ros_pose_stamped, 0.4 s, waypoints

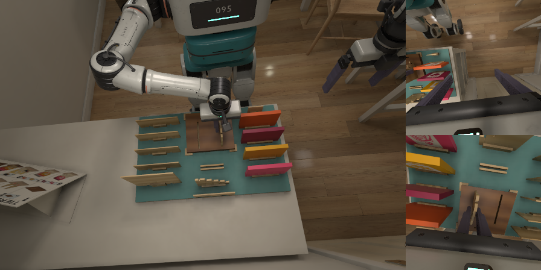R 415 -52 81, 0 0 -100, -6 -100 0, 16. L 419 336 280, 0 0 -100, 0 100 0, 128. Base. Camera 760 -97 888, -38 -3 -93, 12 99 -8
right_pose: {position: {x: 0.4148, y: -0.0522, z: 0.0806}, orientation: {x: 1.000, y: -0.030, z: 0.002, w: 0.000}}
right_gripper: {position: 0.0156}
left_pose: {position: {x: 0.4192, y: 0.3359, z: 0.2800}, orientation: {x: 0.001, y: -1.000, z: 0.001, w: 0.000}}
left_gripper: {position: 0.1280}
base: {forward: 0.0000, left: 0.0000, turn_left: 0.000}

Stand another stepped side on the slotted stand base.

right_pose: {position: {x: 0.4149, y: -0.0522, z: 0.0926}, orientation: {x: 1.000, y: -0.030, z: 0.001, w: -0.001}}
right_gripper: {position: 0.0206}
base: {forward: -0.0002, left: 0.0000, turn_left: 0.000}
